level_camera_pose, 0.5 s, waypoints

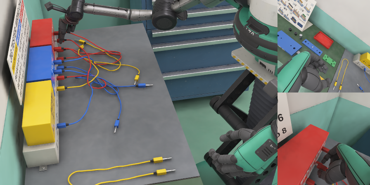R -358 823 1409, -34 93 -10, -24 1 97, 9, tips 14 30 124, 15 64 125, 7 44 67, -10 41 61, -22 40 54. L 156 621 582, -47 57 68, 57 -40 72, 25, tips 15 -26 124, 21 -67 126, 4 -67 125, -12 -68 122, -27 -69 109. Base. Camera 939, -2 62 78, 100 3 0
R411706602466593490476501597009t500500500i500500500m500500500r500500500l500500500 L539655395453557568557460572025t500500500i500500500m500500500r500500500l500500500 B500500500

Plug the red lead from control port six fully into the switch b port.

R417706603445583487477501597009m500500506r500500504l500500504 L539655395453557568557460572026
